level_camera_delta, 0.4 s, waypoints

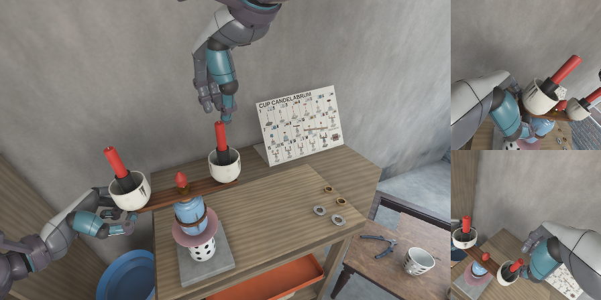R -27 162 356, -5 100 3, -46 -5 89, 32, tips 21 32 153, 33 85 154, 9 84 154. L -235 362 297, 89 37 28, 30 0 -95, 19, tips 24 -30 133, 26 -84 135, 9 -55 78. Camera 652, -6 59 80, 100 10 0

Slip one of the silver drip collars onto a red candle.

R500498501500500500507t500489502i498513503m499488491 L500500500500500500485t500491497i502512496m500500500
